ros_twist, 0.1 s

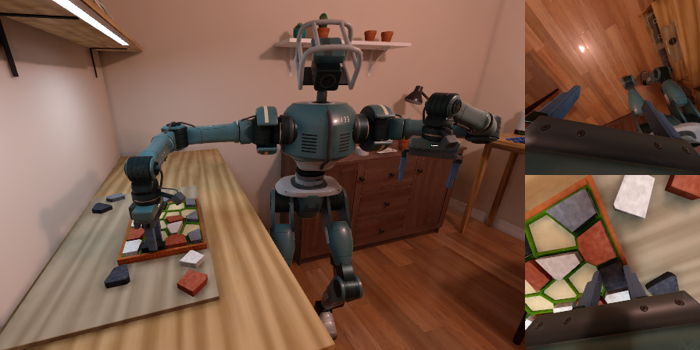R 400 -545 49, 0 0 -100, 100 5 0, 38. L 357 223 186, -1 0 -100, -50 -87 0, 110. Base. Camera 1005 -291 462, -93 6 -36, 7 100 -1

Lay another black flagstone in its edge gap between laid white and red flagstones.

right_twist: {linear: {x: 0.000, y: -0.002, z: -0.008}, angular: {x: 0.00, y: 0.00, z: 0.00}}
right_gripper: {position: 0.053}
left_twist: {linear: {x: 0.000, y: 0.000, z: 0.000}, angular: {x: 0.00, y: 0.00, z: 0.00}}
left_gripper: {position: 0.110}
cmd_vel: {linear: {x: 0.000, y: 0.000}, angular: {z: 0.00}}
